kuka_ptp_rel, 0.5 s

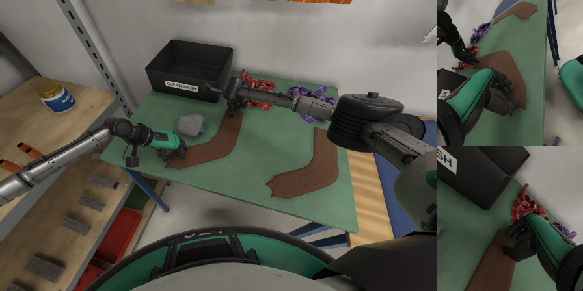R joints 63 24 -84 65 31 -63 81, 618 -158 882, 0 -1 -100, 91 -41 1, 26, tips 15 26 124, 21 68 126, 4 67 125, -12 68 122, -28 70 109. L joints 40 46 -62 97 81 -53 -45, 417 97 881, 0 0 -100, -18 98 0, 25, tips 15 -27 124, 21 -67 125, 4 -67 125, -13 -68 121, -27 -70 109. Torso joints 378. Base. Head -9 54. Camera 80 -11 1424, 56 -9 -82, -15 -99 0

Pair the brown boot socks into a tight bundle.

R: PTP_REL {A1 -0.45, A2 -0.48, A3 -0.09, A4 -0.92, A5 -0.36, A6 0.64, A7 0.15}
L: PTP_REL {A1 -0.41, A2 -0.32, A3 -0.14, A4 -0.71, A5 -0.07, A6 0.46, A7 -0.62}
L: GRIP(25.3)
